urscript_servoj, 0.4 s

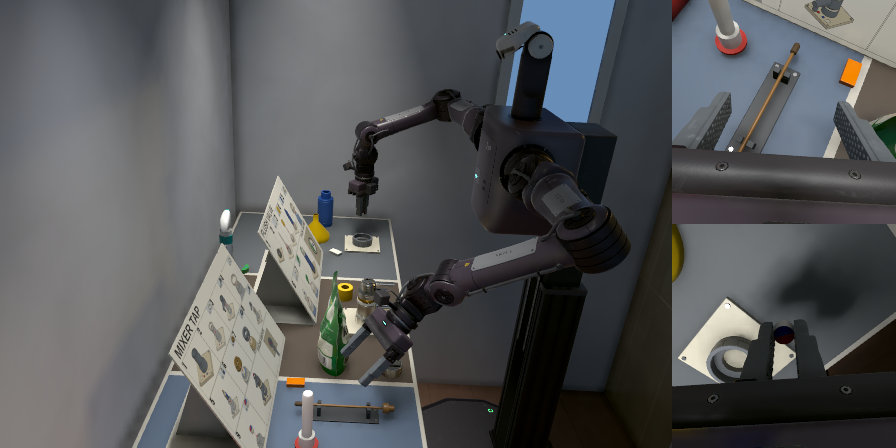R joints 98 79 -117 94 -70 0 -34, 412 -471 85, 0 0 -100, -67 -74 0, 17. L joints 23 95 -63 125 -10 -46 -66, 444 414 108, 66 27 -70, 37 -93 0, 90. Torso joints 761. Base. Camera 501 1371 860, 0 -91 -41, -100 -2 4
servoj([1.7114, 1.3828, -2.0504, 1.6352, -1.2225, 0.0034, -0.5909]) # right
rq_move(216) # right
servoj([0.4001, 1.6589, -1.0946, 2.1877, -0.1830, -0.7958, -1.1571]) # left
rq_move(45) # left
set_torso([0.761])
set_base([0.000, 0.000, 0.0000])

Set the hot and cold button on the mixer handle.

servoj([1.7865, 1.2565, -2.0127, 1.8114, -1.3205, 0.0143, -0.1309]) # right
rq_move(225) # right
servoj([0.4007, 1.6598, -1.0941, 2.1884, -0.1843, -0.7954, -1.1559]) # left
set_base([0.000, 0.000, 0.0002])
